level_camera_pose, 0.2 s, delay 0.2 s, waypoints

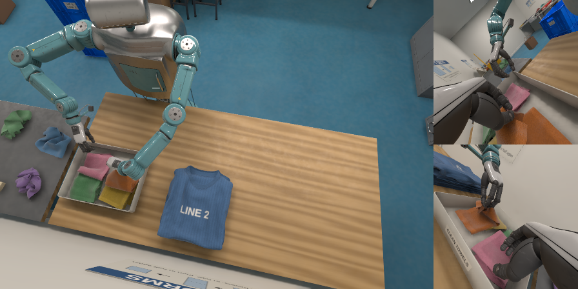R -639 1090 431, 12 98 -13, 14 -15 -98, 29, tips 15 25 124, 21 69 125, 4 69 125. L -482 1085 315, -23 97 6, 91 24 -33, 3, tips 16 -42 122, 20 -58 125, 4 -61 125. Base. Camera 1982, -1 93 37, 100 1 0
R340773358512598487514485402029t500500500i500500500m500500500 L380771329477597506591524467003t500500500i500500500m500500500 B500500500

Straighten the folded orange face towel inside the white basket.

R340773358512598487514486402029i500499500m500499500 L379771328477597506591524467000t501488495i500511496m500506498
